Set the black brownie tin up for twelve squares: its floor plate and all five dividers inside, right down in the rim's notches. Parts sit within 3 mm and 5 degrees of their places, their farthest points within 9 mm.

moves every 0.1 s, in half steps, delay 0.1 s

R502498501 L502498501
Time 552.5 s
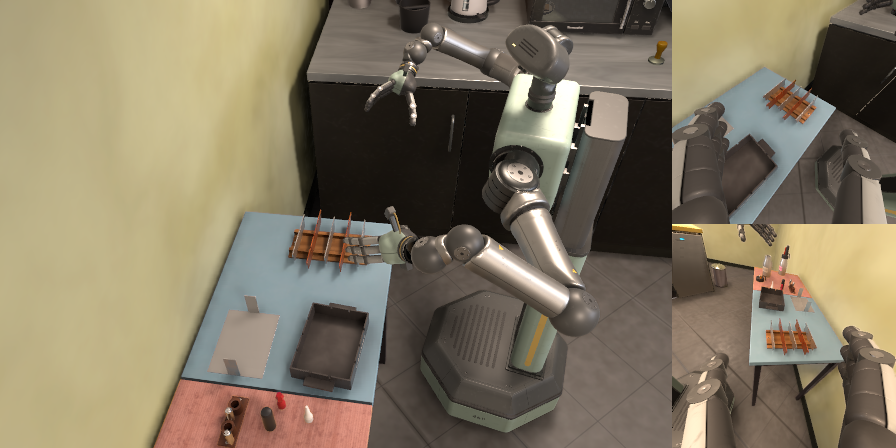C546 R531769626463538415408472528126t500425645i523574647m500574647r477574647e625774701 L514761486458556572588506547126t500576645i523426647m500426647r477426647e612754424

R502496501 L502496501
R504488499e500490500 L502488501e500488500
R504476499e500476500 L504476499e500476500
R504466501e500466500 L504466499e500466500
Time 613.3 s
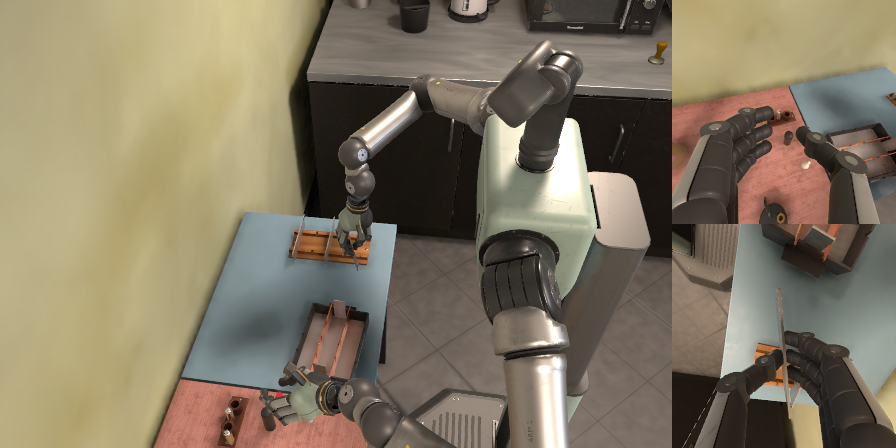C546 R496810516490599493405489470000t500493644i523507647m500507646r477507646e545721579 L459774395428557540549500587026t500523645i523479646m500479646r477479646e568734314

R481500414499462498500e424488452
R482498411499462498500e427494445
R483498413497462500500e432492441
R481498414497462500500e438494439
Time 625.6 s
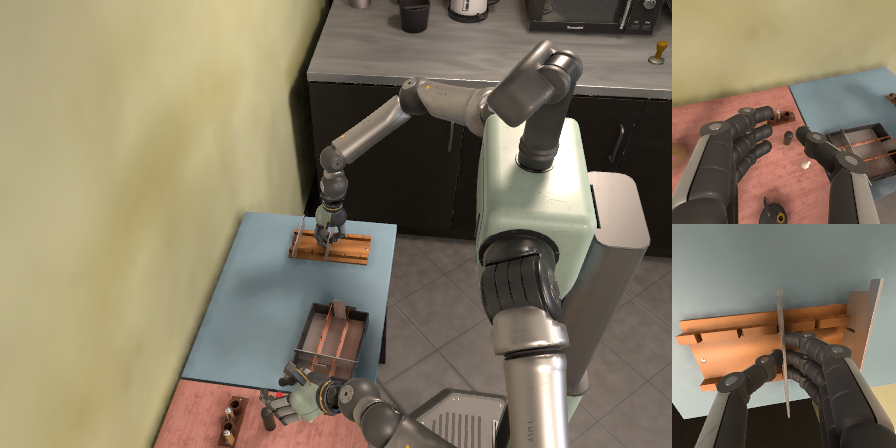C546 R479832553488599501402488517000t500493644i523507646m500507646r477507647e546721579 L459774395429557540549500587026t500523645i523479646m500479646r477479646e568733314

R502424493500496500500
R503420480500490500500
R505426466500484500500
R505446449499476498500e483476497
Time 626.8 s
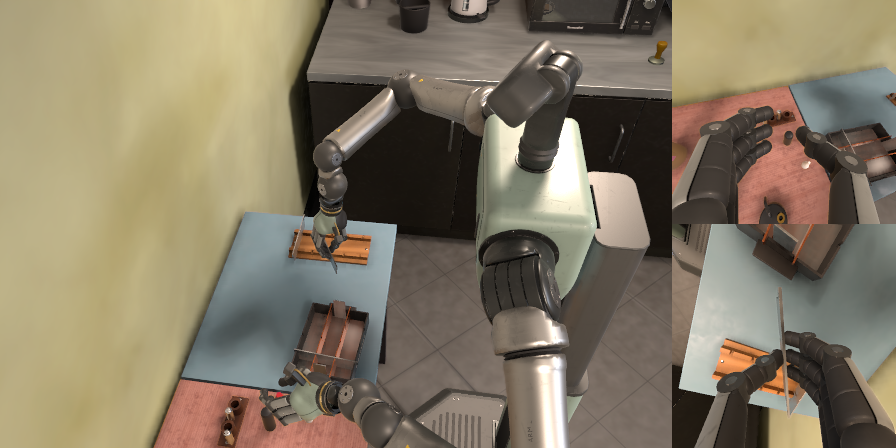C546 R482810517492599492409489460000t500493644i523507646m500507646r477507647e534715573 L459774395428557540549500587026t500523645i523479646m500479646r477479646e568734314

R503498420497464500500
R505500419497462500500
R506498421497462500500
R507498422497462500500
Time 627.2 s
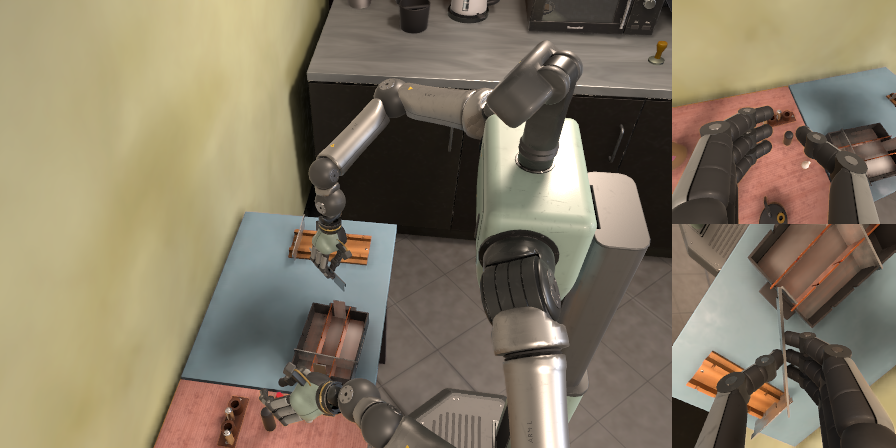C546 R482810499496599489424489436000t500493644i523507646m500507646r477507647e525717564 L459774395428557540549500587026t500523645i523479646m500479646r477479646e568734314

R506498424497462500500
R506498421497462500500e457500442
R507498422499464498500e459500438
R507502422499464498500t500529481i500484492e462502436
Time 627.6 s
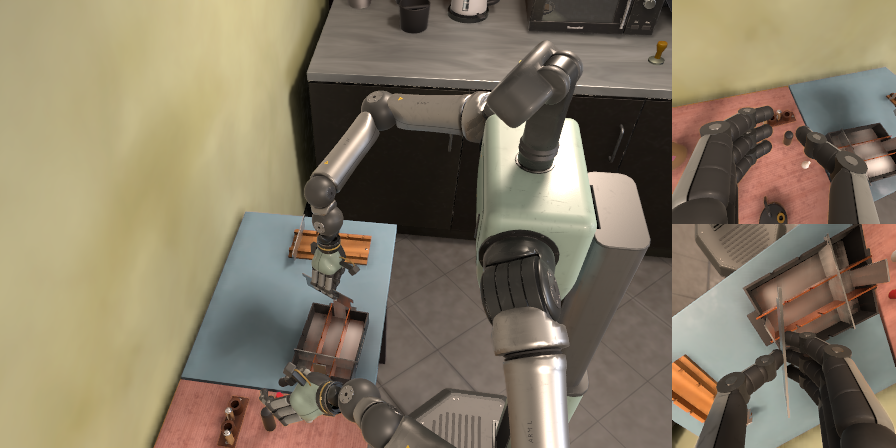C546 R484810480501599487448489415000t500493644i523507646m500507646r477507647e516717552 L459774395428557540549500587026t500523645i523479646m500479646r477479646e568734314

R507506425497464500500e467506435
R506514434497468500500e473508440
R506524448497474500500
R505532466497482500500
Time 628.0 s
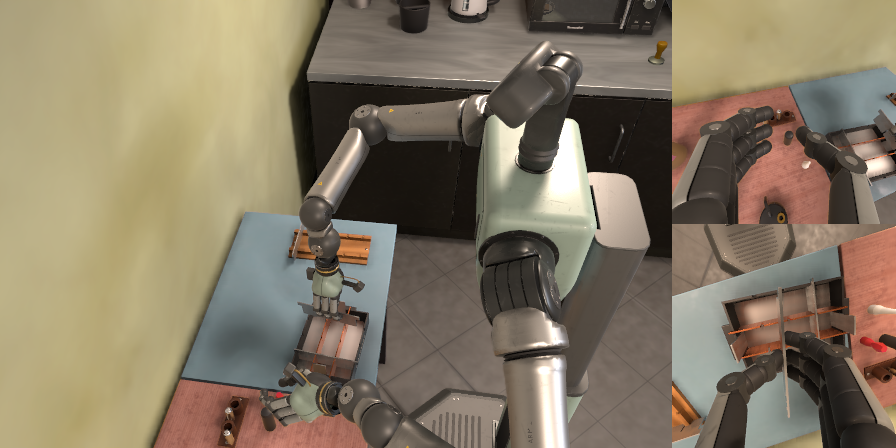C546 R484813466504599486468488406000t500493644i523507646m500507646r477507647e510719539 L459774395428557540549500587026t500523645i523479646m500479646r477479646e568734314

R504534482500490500500
R502528493
R503518500
R501508502498500501500
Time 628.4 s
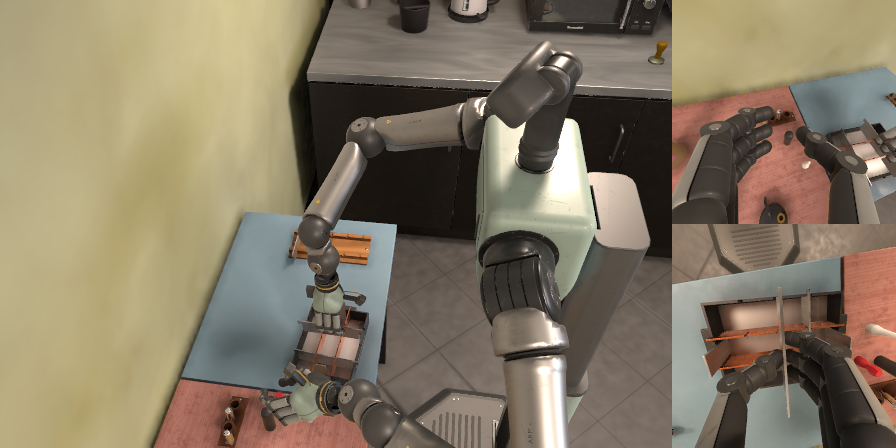C546 R485819462506599486474488404000t500493644i523507646m500507646r477507647e510722535 L459774395428557540549500587026t500523645i523479646m500479646r477479646e568734314

hold
hold
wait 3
R502496503
hold
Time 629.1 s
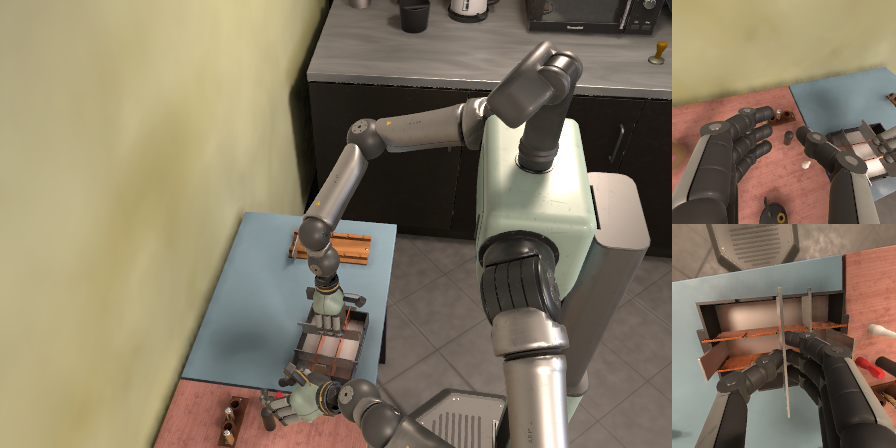C546 R485820462505599486474488404000t500493644i523507646m500507646r477507647e510723535 L459774395428557540549500587026t500523645i523479646m500479646r477479646e568734314

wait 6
Rt500528482r500481490
R504504502
R504512502500498503500
R503522500
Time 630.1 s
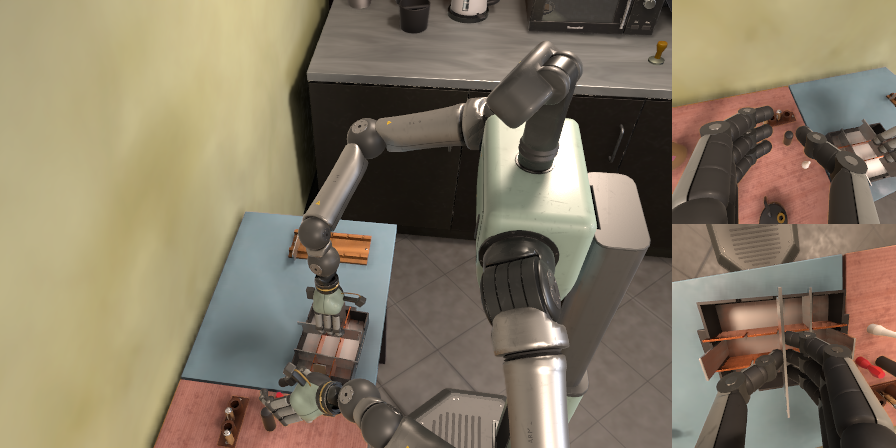C546 R485821463505599486475487404000t500493644i523507646m500507646r477506646e511723535 L459774395428557540549500587026t500523645i523479646m500479646r477479646e568734314

R501528502
R501526502
R501516504501500504500
R502512503502500509500
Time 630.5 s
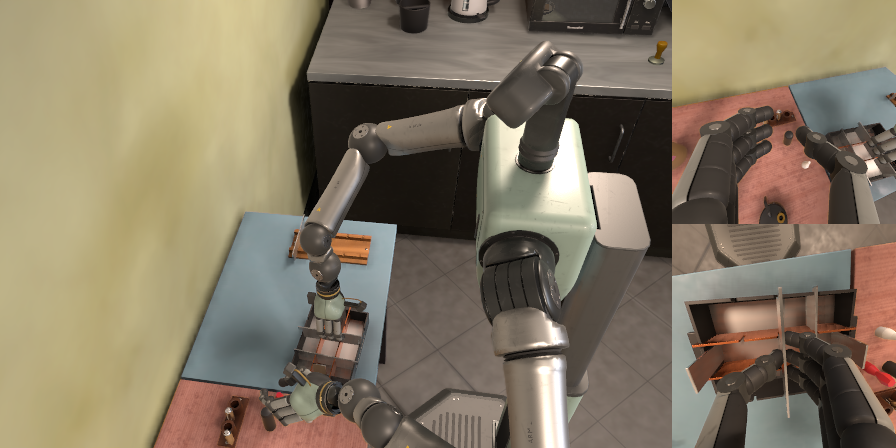C546 R484827463504599486476487404000t500493644i523507646m500507646r477506646e511726534 L459774395429557540549500587026t500523645i523479646m500479646r477479646e568734314

R506514501503500510500
R506516501503500510500
R506520501
R506522501501500504500
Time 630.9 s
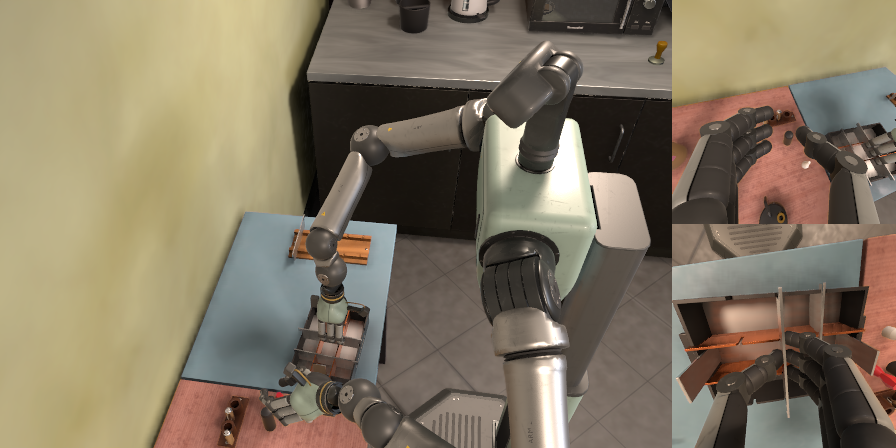C546 R485830462497599487476487404000t500493644i523507646m500507646r477506646e512729534 L459774395428557540549500587026t500523645i523479646m500479646r477479646e568734314

R503520500
R503516500
R504510502
R504504502
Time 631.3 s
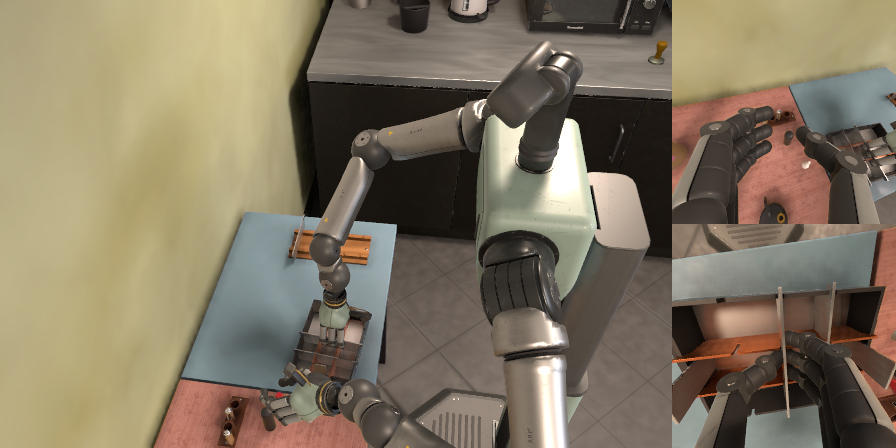C546 R485835462496599488477487404000t500493644i523507646m500507646r477506646e513731533 L459774395429557540549500587026t500523645i523479646m500479646r477479646e568734314

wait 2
R501498502
hold
Rt500516491i500490495m500490495r500489495
R501500502t500502500i500499500m500499500r500499500
R501502502t500499500i500501500m500501500r500501500
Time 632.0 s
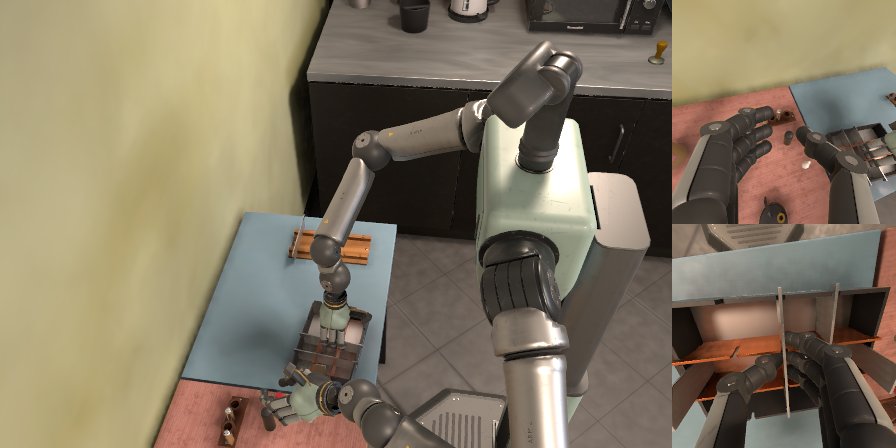C546 R485835462496599488477487404000t500491645i523508646m500508647r477507647e513731533 L459774395428557540549500587026t500523645i523479646m500479646r477479646e568734314

hold
Rt500500499i500501499m500501499r500501499
Rt500499500i500501500m500501500
Rt500496500i500504500m500504500r500504500
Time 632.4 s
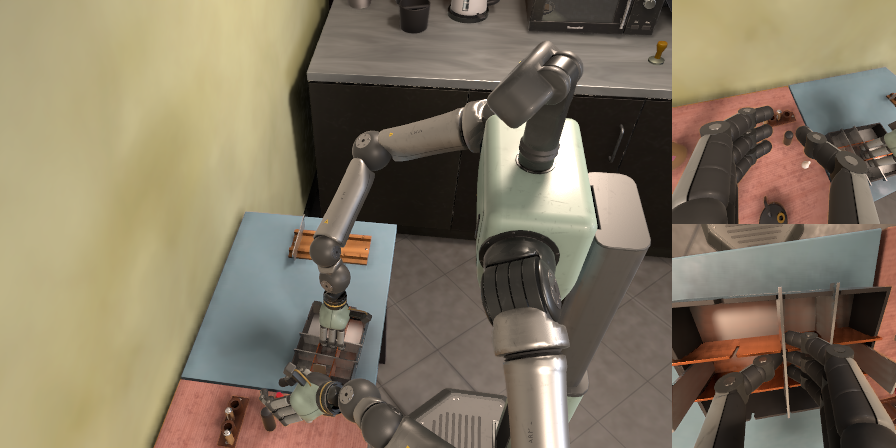C546 R485835462496599488477487404002t500490645i523510646m500509647r477509646e513731533 L459774395428557540549500587026t500523645i523479646m500479646r477479646e568734314

Rt500491500i500508500m500508500r500510500
R504498502t500490500i500509500m500509500
R504496502i500506500
R501486502t500496500
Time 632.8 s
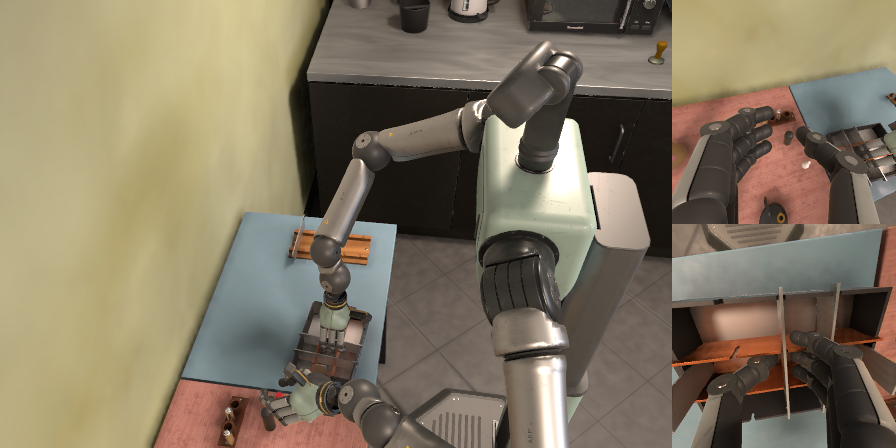C546 R485835462496599488477487404020t500481645i523518646m500518647r477518646e513731533 L459774395428557540549500587026t500523645i523479646m500479646r477479646e568734314

R501470502m500501500e491480502
R501454504500502500500
R498440511500504500500
R495436524500510500500
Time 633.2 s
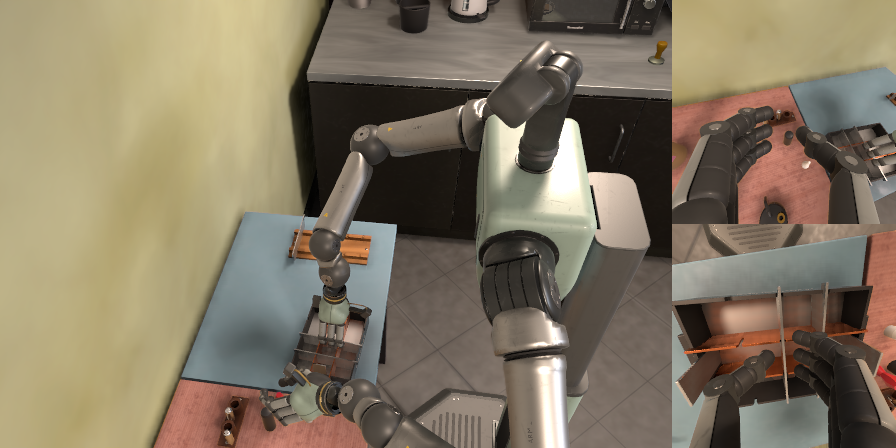C546 R484824464496599488474487404021t500480645i523518646m500518647r477519646e512726536 L459774395429557540549500587026t500523645i523479646m500479646r477479646e568734314

R490444540500518500500
R483460555499526498500
R478478568499532498500
R476490575500536500500
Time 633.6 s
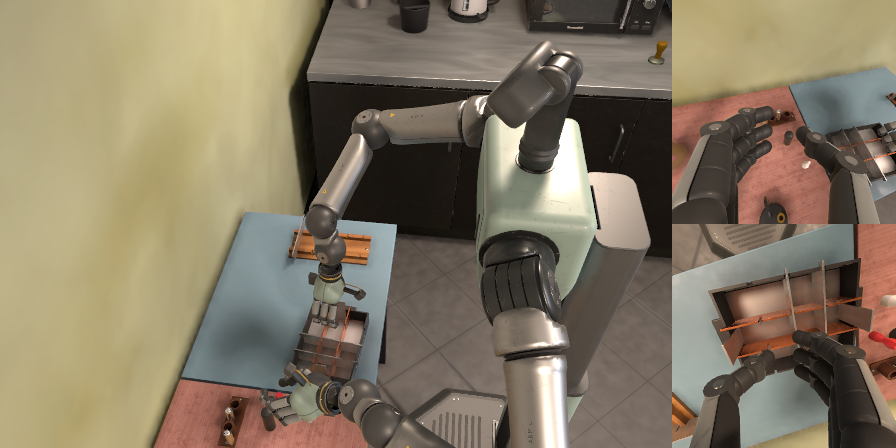C546 R481817474494599488458487410021t500480645i523518646m500518647r477519646e514721546 L459774395428557540549500587026t500523645i523479646m500479646r477479646e568734314

R477496579500538500500e521488545
R476500578500538500500
R476500578500538500500
R475500578500538500500
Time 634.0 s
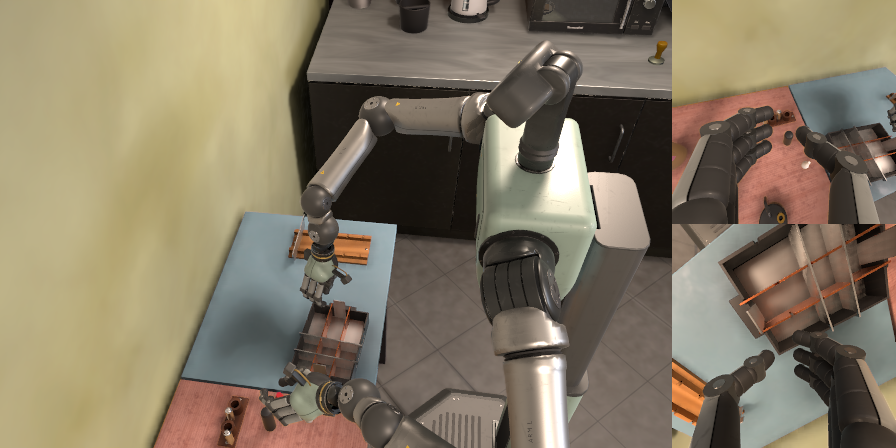C546 R475817491491599491434487426021t500480645i523518646m500518647r477519646e520720556 L459774395429557540549500587026t500523645i523479646m500479646r477479646e568734314

R475500581500538500500
R475500581500538500500
R474500579500538500500
R475500578500538500500
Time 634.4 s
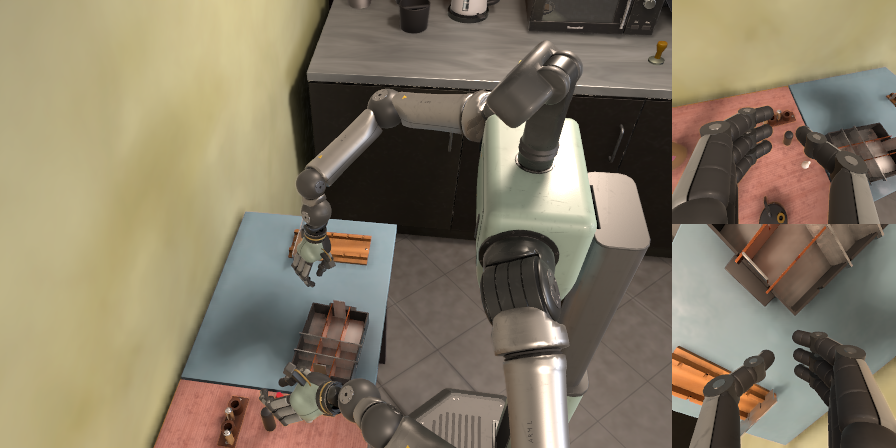C546 R469817509490599493415488448021t500480645i523518646m500518647r477519646e525719562 L459774395429557540549500587026t500523645i523479646m500479646r477479646e568734314

R474500579500538500500
R474500579501538502500e512492516
R475500578501538502500
R474500579500538500500
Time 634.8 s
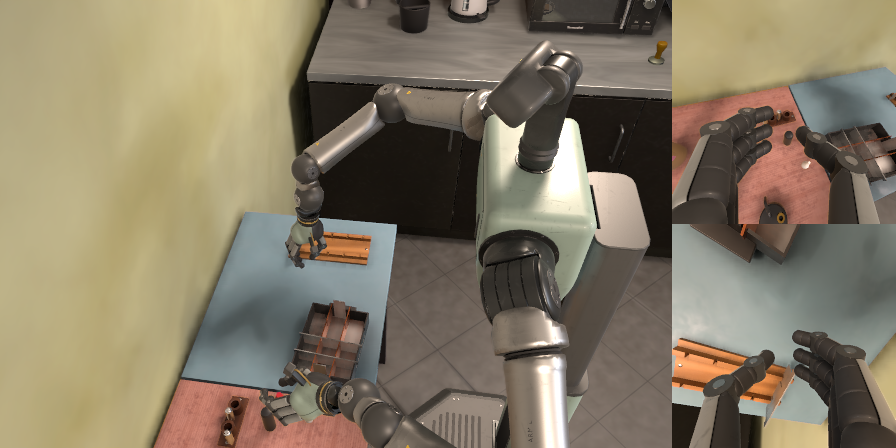C546 R462818526488599497404487475021t500480645i523518646m500518647r477519646e528718566 L459774395428557540549500587026t500523645i523479646m500479646r477479646e568734314

R475502578500538500500
R474504576500536500500
R478508571500534500500
R481514561501530502500
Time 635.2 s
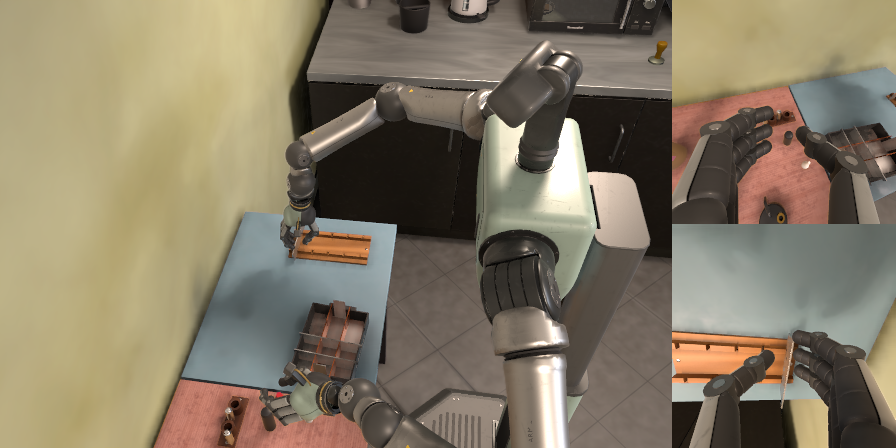C546 R456819542488599500401488502021t500480645i523518646m500518647r477519646e529719567 L459774395428557540549500587026t500523645i523479646m500479646r477479646e568734314

R484520549501524502500
R491520534500518500500
R497516520500510500500
R499512508
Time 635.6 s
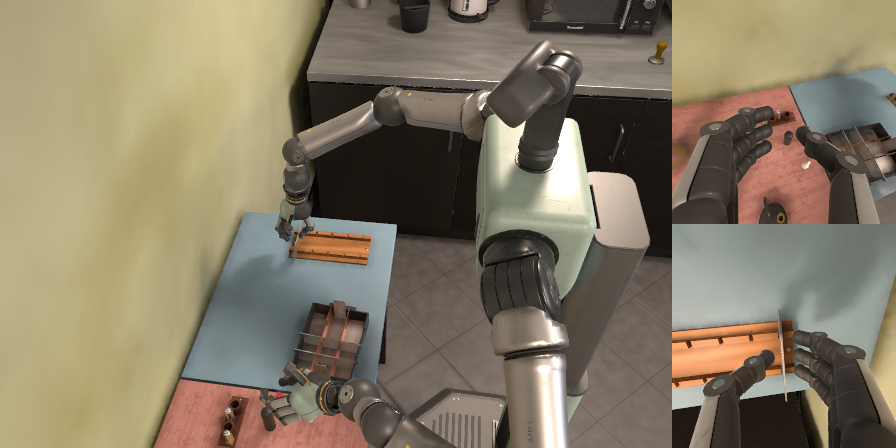C546 R454824551488599502402488516021t500480645i523518646m500518647r477519646e528721565 L459774395428557540549500587026t500523645i523479646m500479647r477479646e568734314

hold
R503500500
hold
hold
hold
